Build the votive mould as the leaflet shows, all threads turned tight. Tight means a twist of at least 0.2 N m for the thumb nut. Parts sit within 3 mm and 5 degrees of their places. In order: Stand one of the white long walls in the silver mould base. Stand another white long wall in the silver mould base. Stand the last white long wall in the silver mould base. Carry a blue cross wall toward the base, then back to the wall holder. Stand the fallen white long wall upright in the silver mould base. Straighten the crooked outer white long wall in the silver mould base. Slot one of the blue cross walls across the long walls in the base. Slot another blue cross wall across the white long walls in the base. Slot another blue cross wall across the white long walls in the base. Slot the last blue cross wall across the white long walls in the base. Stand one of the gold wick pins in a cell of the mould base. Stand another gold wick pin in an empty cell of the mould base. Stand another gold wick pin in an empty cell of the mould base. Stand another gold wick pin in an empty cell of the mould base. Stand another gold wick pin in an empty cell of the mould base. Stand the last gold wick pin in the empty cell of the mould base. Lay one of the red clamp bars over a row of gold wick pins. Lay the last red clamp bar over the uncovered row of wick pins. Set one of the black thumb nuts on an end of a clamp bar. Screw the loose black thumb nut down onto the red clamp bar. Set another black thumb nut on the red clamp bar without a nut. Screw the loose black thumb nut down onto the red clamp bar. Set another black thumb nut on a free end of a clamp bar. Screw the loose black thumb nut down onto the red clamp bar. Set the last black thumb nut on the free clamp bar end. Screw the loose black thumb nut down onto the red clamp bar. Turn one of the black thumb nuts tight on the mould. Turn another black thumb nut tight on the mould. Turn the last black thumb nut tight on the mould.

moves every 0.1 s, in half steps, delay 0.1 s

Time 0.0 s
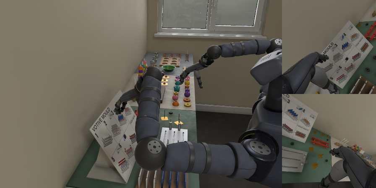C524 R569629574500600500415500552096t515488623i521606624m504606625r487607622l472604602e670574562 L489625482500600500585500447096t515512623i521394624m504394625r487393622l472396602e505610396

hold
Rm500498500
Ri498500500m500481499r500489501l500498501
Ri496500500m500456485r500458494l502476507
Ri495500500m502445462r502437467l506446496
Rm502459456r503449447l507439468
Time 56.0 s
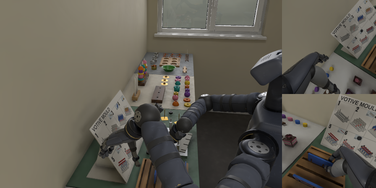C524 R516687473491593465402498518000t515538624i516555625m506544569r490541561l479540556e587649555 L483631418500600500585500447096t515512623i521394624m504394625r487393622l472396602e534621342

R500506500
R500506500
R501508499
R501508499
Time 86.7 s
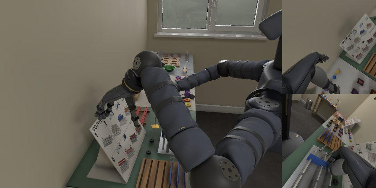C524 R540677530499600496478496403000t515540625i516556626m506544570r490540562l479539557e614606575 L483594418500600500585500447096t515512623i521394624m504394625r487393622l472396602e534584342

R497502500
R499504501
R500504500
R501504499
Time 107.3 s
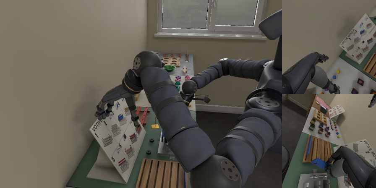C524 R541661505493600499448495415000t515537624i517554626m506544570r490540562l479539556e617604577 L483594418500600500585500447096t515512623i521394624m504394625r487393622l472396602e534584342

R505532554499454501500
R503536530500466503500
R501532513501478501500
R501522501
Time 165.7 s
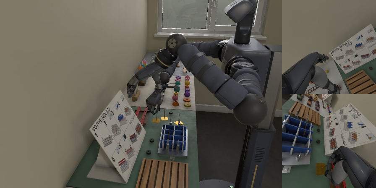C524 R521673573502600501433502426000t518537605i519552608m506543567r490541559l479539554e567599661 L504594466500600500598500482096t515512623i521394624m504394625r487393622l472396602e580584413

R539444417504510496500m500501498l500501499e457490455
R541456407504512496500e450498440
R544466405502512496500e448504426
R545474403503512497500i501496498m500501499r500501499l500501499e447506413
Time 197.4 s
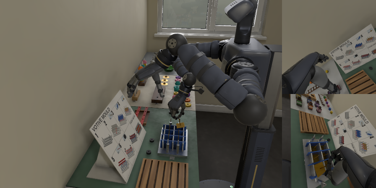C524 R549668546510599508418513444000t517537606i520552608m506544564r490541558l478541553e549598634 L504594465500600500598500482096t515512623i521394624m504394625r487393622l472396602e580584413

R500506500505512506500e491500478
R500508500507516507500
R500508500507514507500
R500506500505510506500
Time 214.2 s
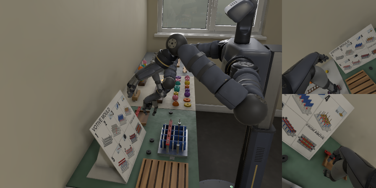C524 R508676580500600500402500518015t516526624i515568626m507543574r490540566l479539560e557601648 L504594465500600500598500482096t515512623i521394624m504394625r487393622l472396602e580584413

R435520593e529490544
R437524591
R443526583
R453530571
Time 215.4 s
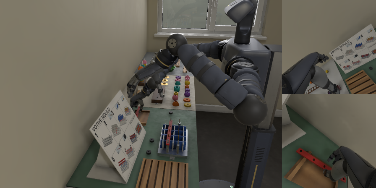C524 R491688606500600500402500518015t516526624i515568626m507543574r490540566l479539560e563603656 L504594465500600500598500482096t515512623i521394624m504394625r487393622l472396602e580584413

R499512501e496500496
R499520501e499506496
R500524500t499503500i500495500e499514493
R503522500t499504500i500494500e502514496
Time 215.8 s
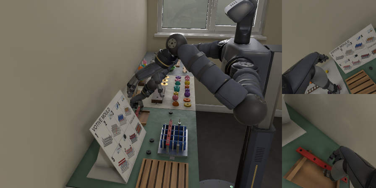C524 R490691606501600500402501518014t515526624i515568626m507543574r490540566l479539560e563605655 L504594465500600500598500482096t515512623i521394624m504394625r487393622l472396602e580584413

R500516500i501494500e499508496
R500508500t500504500i501494500e497502497
Rt500503500i501494500
Rt500504500i500494500
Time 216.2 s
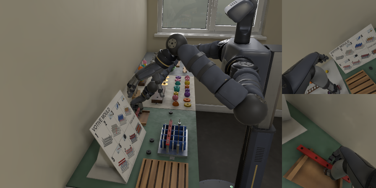C524 R491694606500600500402500518007t515530624i516561626m507543574r490540566l479539560e563606654 L504594465500600500598500482096t515512623i521394624m504394625r487393622l472396602e580584413

Rt500502499i500496498
R500498500t501508498i501492497m500500498r500501498l500501498
R500488500t501513496i502488495m500500497r500500497l501500497
R500472500m500500497l501500497
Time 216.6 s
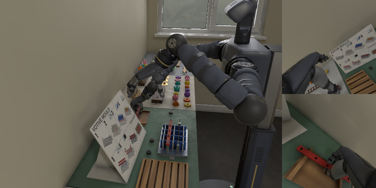C524 R491693606501600500402501518006t515530624i516559625m507544572r490540564l479539558e563605654 L504594465500600500598500482096t515512623i521394624m504394625r487393622l472396602e580584413

R503444497t501513496i502487496m500500497r500500497l501500497
R509424489m500500497r500500497
R523416474m500500497r500500497l500500498e501452513
R538422455m500500497r500500497l500500498
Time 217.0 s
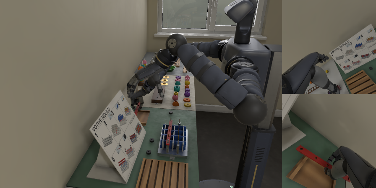C524 R493679603500600500402500518005t515531624i516559626m507544569r491540561l479539555e563598657 L504594466500600500598500482096t515512623i521394624m504394625r487393622l472396602e580584413

R550436439
R558452430m500500497r500501497l500501498
R564466422e480492478
R566474420m500500497r499501498l500501498e474494467
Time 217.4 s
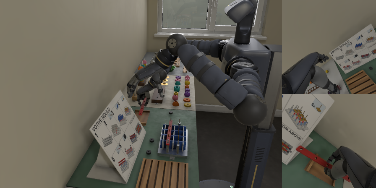C524 R504668589500600500402500518005t515531624i516559626m507544565r491541558l479540552e561594655 L504594465500600500598500482096t515512623i521394624m504394625r487393622l472396602e580584413

R566482420500500500500e469500456
R567488419e466504450
R569492418m500501499r500502499l500501499
R568494420
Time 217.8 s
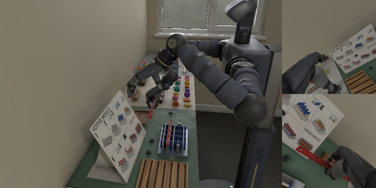C524 R518665571500600500402500518005t515531624i516559626m507544563r490541556l478541551e554595645 L504594465500600500598500482096t515512623i521394624m504394625r487393622l472396602e580584413

R568498420
R569500418e468522419
R569502418e471524411
R567506419e477526405
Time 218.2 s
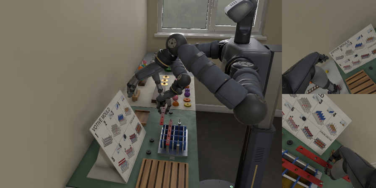C524 R533665554500600500402500518006t515531624i516559626m507545563r490543556l478542551e547600628 L504594466500600500598500482096t515512623i521394624m504394625r487393622l472396602e580584413

R567508419e483528403
R565512423e493538405
R556516437e506558425
R539520454e517570450
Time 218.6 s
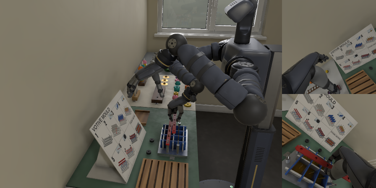C524 R546667538500600500402500518006t515531624i516559626m507545563r490543556l478542551e545609609 L504594465500600500598500482096t515512623i521394624m504394625r487393622l472396602e580584413

R521524476e520560474
R509524492e514540495
R503514500e507518502
hold
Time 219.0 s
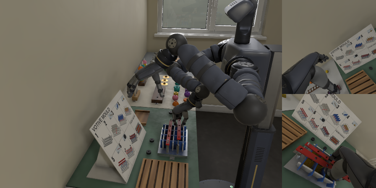C524 R549672534500600500402500518006t515531624i516559626m507545563r490543556l478542551e548618606 L504594466500600500598500482096t515512623i521394624m504394625r487393622l472396602e580584413

hold
R500500500
hold
R500504500500502503500
R501508501498504504500e508520500
R503510500498502504500e513526502
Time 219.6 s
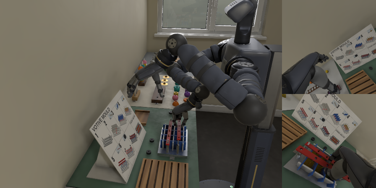C524 R549672534499600500402499518006t515531624i516559626m507545563r490543556l478542551e549620606 L504594465500600500598500482096t515512623i521394624m504394625r487393622l472396602e580584413

R500508500e511524503
R499506501e510520505
R500504503e510520505
R503502503e510518505
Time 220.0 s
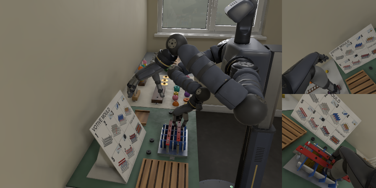C524 R549674534498600499402498519006t515531624i516559626m507545563r490543556l478542551e551624607 L504594465500600500598500482096t515512623i521394624m504394625r487393622l472396602e580584413

R504502499e510518502
R503502497e510518499
R499502499e510518499
R497504500e510518502
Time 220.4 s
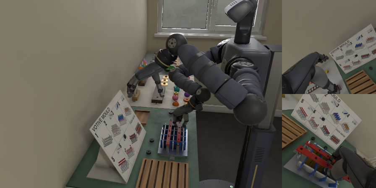C524 R549675534498600499402498519006t515531624i516559626m507545563r490543556l478542551e553628607 L504594465500600500598500482096t515512623i521394624m504394625r487393622l472396602e580584413

R496504501e511516503
R500504503e510514505
R503504503e505508503
R503504500
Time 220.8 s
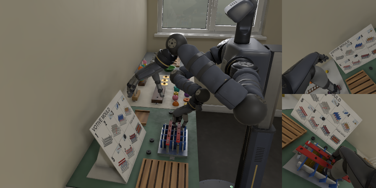C524 R549676534498600499402498519006t515531624i516559626m507545563r490543556l478542551e555631608 L504594465500600500598500482096t515512623i521394624m504394625r487393622l472396602e580584413

R501504499
R501504499
R500504500
R500504500
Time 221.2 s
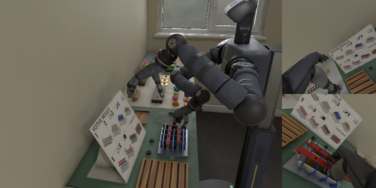C524 R549677534498600499402498519006t515531624i516559626m507545563r490543556l478542551e555631608 L504594465500600500598500482096t515512623i521394624m504394625r487393622l472396602e580584413

R500504500
R500504500
hold
hold
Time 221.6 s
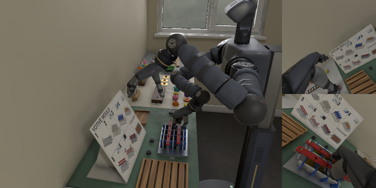C524 R549678534498600499402498519006t515531624i516559626m507545563r490543556l478542551e555632608 L504594465500600500598500482096t515512623i521394624m504394625r487393622l472396602e580584413

hold
R501506501t502512497
R500514500500498497500
R499518501502498496500
R499516501502498496500
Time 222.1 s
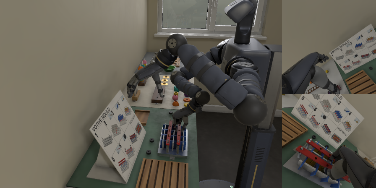C524 R549680534499600499402499518006t515531624i516559626m507545563r490543556l478542551e556632608 L504594465500600500598500482096t515512623i521394624m504394625r487393622l472396602e580584413

R500510500
hold
hold
Rt501506498i501494498
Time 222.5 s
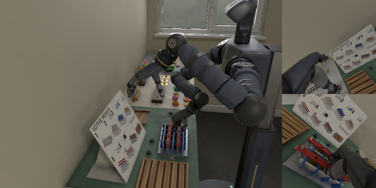C524 R549681534500600500402500518007t515530624i516559626m507545563r490543556l478542551e556633609 L504594465500600500598500482096t515512623i521394624m504394625r487393622l472396602e580584413

Rt500499500i500499500
Rt500498500i500501500
Rt500498500i500503500
Rt500497500i499504500
Rt500496500i499504500
Rt500498500i499505500m500500502r500499502l500499501
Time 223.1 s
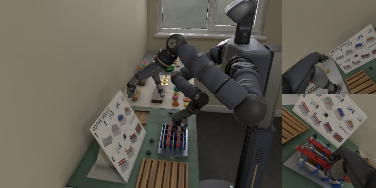C524 R549681534500600500402500518012t515527624i515563626m507545563r490543556l478542551e556633609 L504594465500600500598500482096t515512623i521394624m504394625r487393622l472396602e580584413

hold
Rl500500501
Ri500503500m500499501l500500501
Ri500503500
Rt501498501i500504500
R500492500
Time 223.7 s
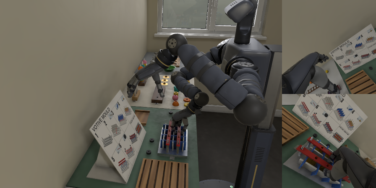C524 R549681534500600500402500518013t515527624i515565625m507544565r490542558l478541552e556633609 L504594465500600500598500482096t515512623i521394624m504394625r487393622l472396602e580584413

R500480500
R496466498500494500500t500492500i500509500m500500504r500499503l501500502
R489456494500482500500t500495500i500506500m499500506r500497503l501498503e480466507
R470460484500470500500i500503500m499500506r500499506l501499505e474452513
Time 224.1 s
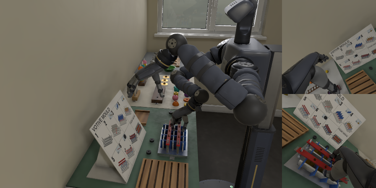C524 R548675534500600500401500512023t515521625i515574625m507544569r490540560l478540554e554629609 L504594465500600500598500482096t515512623i521394624m504394625r487393622l472396602e580584413

R444472467500460500500m499500505
R423486456500454500500m500500503l500500504
R412498450500448500500r500500502l500500502
R410510447500446500500
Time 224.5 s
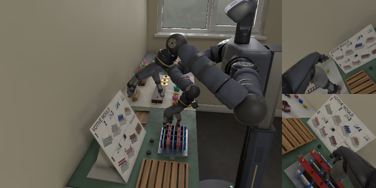C524 R533671525500600501402500479024t515520625i515574625m506544574r490540565l479539559e549620611 L504594465500600500598500482096t515512623i521394624m504394625r487393622l472396602e580584413

R410518447499446501500l500500501e488470495
R411528448497446500500r500500501e491482484
R416540451499446499500e504514478
R433552461497450500500e517546474
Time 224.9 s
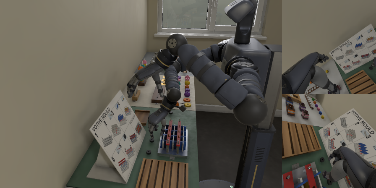C524 R514677515501600501418501443024t515520625i515574625m506544574r490540566l478539560e548617608 L504594465500600500598500482096t515512623i521394624m504394625r487393622l472396602e580584413

R456566475499456501500e527560476
R477564489499466501500e524550482
R493550495499480501500
R499530499499490501500
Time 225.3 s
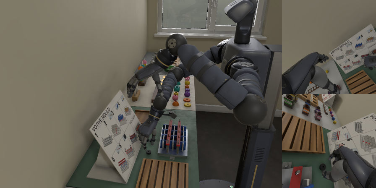C524 R508689511500600501434501425024t515520625i515574625m506544574r490540566l478539560e552626603 L504594465500600500598500482096t515512623i521394624m504394625r487393622l472396602e580584413

R501514499
hold
hold
hold
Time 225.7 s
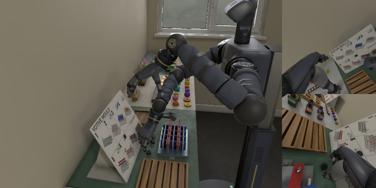C524 R508691511500600500436500423024t515520625i515574625m506544574r490540566l478539560e552627603 L504594465500600500598500482096t515512623i521394624m504394625r487393622l472396602e580584413

R500510503
R499522501t500506500i500496500
R499528501i500495500
R500526500t500506500i500495500e513522494
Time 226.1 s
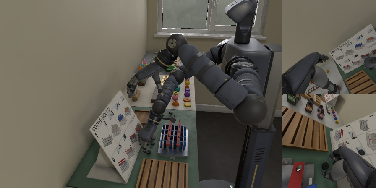C524 R507694511500600500436500423018t516524625i515571625m506544574r490540566l478539560e553628602 L504594465500600500598500482096t515512623i521394624m504394625r487393622l472396602e580584413

R500516500t500506500i500495500
Rt500505500i500495500
Rt499505500i500495500
R501500501t500501499i500498499
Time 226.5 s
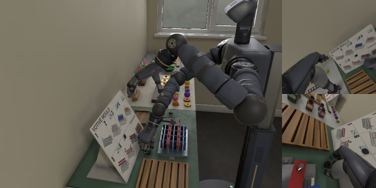C524 R507696511500600500436500423011t515529625i515567626m506544574r490540566l478539560e554630602 L504594465500600500598500482096t515512623i521394624m504394625r487393622l472396602e580584413

Rt500506498i501494498m500500499r500500499l501500499
Rt501509497i501491497m500500497r500500497l501500497
R500498500i501492498
R500486500m500500497r500500497l501500497
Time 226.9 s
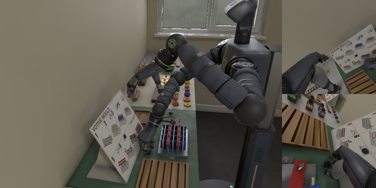C524 R508696511500600500436500424010t515530624i515566625m506544571r490540564l479539557e554631602 L504594465500600500598500482096t515512623i521394624m504394625r487393622l472396602e580584413

R501470499m500500497r500500497l500500498
R510446499m500500497r500500497l500500498
R521426500m500500497r500500497l500500498
R543418500
